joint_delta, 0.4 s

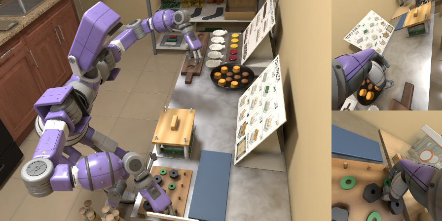R joints 135 81 -110 114 -128 70 -103, 506 -416 5, 0 0 -100, 82 -57 0, 12, tips 17 28 106, 17 66 107, 6 44 68, -10 40 60. L joints 130 81 -78 96 111 -75 -29, 493 363 151, 1 -1 -100, -70 71 -1, 42, tips 15 -18 125, 23 -76 125, 6 -75 126, -10 -40 66. Torso joints 333. Base. Camera 728 -914 936, -24 72 -65, 97 23 -10

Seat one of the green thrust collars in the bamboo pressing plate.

R522496527510529541484497t500502499i501496499m500501497r500501498 L500500500500500500500501t500500500i500500500r500500499 B500500500
